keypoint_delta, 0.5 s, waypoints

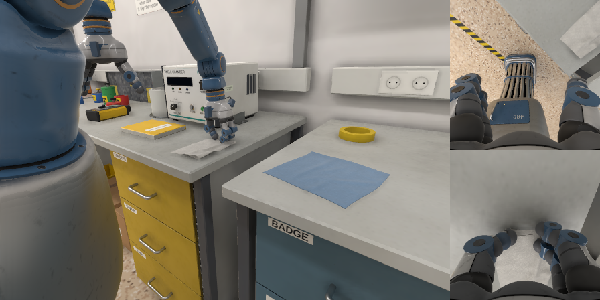R -26 232 766, 6 100 0, 74 -5 -67, 24, tips 0 -23 115, 15 23 118, -15 24 117. L -288 53 614, 0 100 0, 100 0 9, 115, tips 0 72 116, 15 -71 117, -15 -71 117. Camera 1135, -1 35 94, 100 4 0

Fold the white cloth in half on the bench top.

R507504494472502523525499479t500476500i500507500m500513500 L500500501
